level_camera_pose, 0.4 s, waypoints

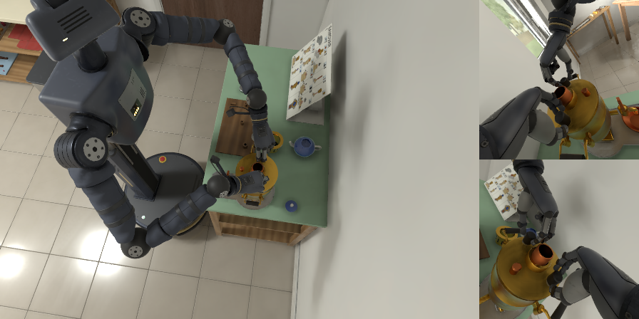R 72 1057 365, 19 98 7, 91 -21 37, 27, tips 15 26 124, 25 69 125, 6 68 125, -10 42 59, -21 40 53. L 90 1059 489, 5 98 -20, -21 20 96, 27, tips 14 -27 124, 25 -68 125, 6 -69 125, -10 -43 56, -22 -42 51. Base. Camera 1313, 1 92 40, 100 -1 0
R518764341519598507591479537027t500500500i500500500m500500500r500500500l500500500 L523765372505598480479520596027t500500500i500500500m500500500r500500500l500500500 B500500500

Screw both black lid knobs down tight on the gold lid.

R518764341512598516560480578028i499500500r500500504l500498503 L522765372514598485434520572027t500499500m500501500r500501500
